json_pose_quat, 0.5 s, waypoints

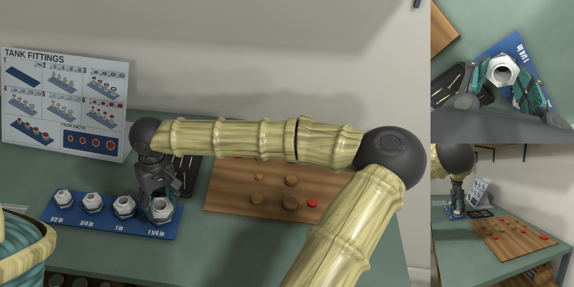R 596 -19 60, 0 0 -100, -64 77 0, 58. Base. Camera -39 -262 869, 73 11 -67, 14 -99 -1
{"arm": {"position": [0.596, -0.019, 0.060], "rotation": [0.002, -0.338, 0.941, 0.001], "gripper": 0.058}, "base": [0.000, 0.000, 0.000]}

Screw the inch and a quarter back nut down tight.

{"arm": {"position": [0.596, -0.020, 0.060], "rotation": [0.002, -0.058, 0.998, 0.001], "gripper": 0.053}}
